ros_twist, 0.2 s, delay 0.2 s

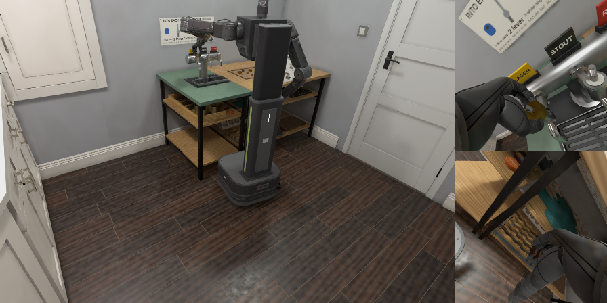R 164 -299 601, -7 -18 -98, 99 13 -10, 81, tips 13 -10 103, 18 89 104, 3 90 105, -10 90 102, -24 88 86. L 619 204 992, 0 0 -100, -94 -35 0, 28, tips 13 -19 104, 20 -60 105, 5 -60 105, -8 -33 52, -17 -33 47. Base. Camera -1463 990 1515, 74 -39 -55, -44 -90 5

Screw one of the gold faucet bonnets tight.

right_twist: {linear: {x: 0.000, y: 0.000, z: 0.000}, angular: {x: 0.00, y: 0.00, z: 0.00}}
right_gripper: {position: 0.081}
right_thumb: {thumb_x: 0.000, thumb_y: 0.000, thumb_z: 0.000}
right_index: {index_x: 0.000, index_y: 0.000, index_z: 0.000}
right_middle: {middle_x: 0.000, middle_y: 0.000, middle_z: 0.000}
right_ring: {ring_x: 0.000, ring_y: 0.000, ring_z: 0.000}
right_little: {little_x: 0.000, little_y: 0.000, little_z: 0.000}
left_twist: {linear: {x: -0.001, y: 0.005, z: -0.002}, angular: {x: -0.01, y: 0.01, z: -1.80}}
left_gripper: {position: 0.013}
left_thumb: {thumb_x: 0.000, thumb_y: 0.000, thumb_z: 0.000}
left_index: {index_x: 0.000, index_y: 0.000, index_z: 0.000}
left_middle: {middle_x: 0.000, middle_y: 0.000, middle_z: 0.000}
left_ring: {ring_x: 0.000, ring_y: 0.000, ring_z: -0.005}
left_little: {little_x: -0.001, little_y: 0.000, little_z: -0.005}
cmd_vel: {linear: {x: 0.000, y: 0.000}, angular: {z: 0.00}}
